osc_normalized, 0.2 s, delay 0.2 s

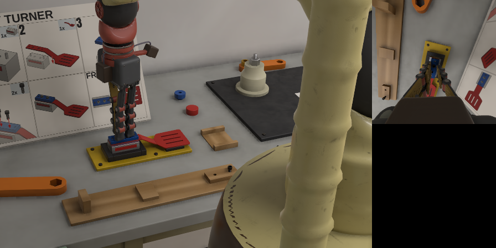R 666 -136 891, -1 1 -100, 100 -10 -1, 16. Camera -262 595 1594, 61 -61 -51, -70 -72 3

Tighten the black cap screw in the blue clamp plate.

[0.013, 0.008, 0.001, 0.011, -0.003, 0.701, 0.76]
